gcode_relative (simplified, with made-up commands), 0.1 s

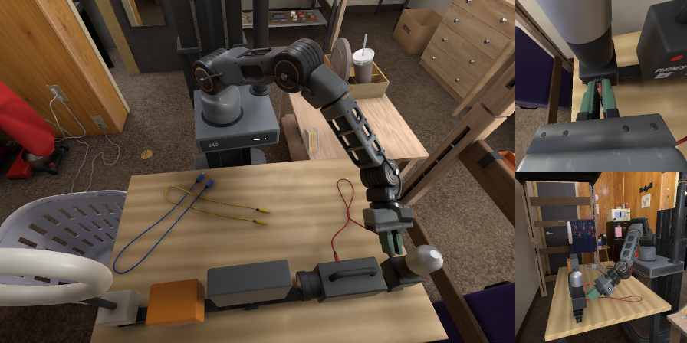R 650 370 78, 85 -3 -52, -4 -100 -1, 9. Base. Camera 785 2 667, -59 11 -80, 18 98 0

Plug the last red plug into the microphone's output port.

G91 G1 X0.0 Y0.0 Z0.0 A-0.1 B0.2 C0.1 S0.0
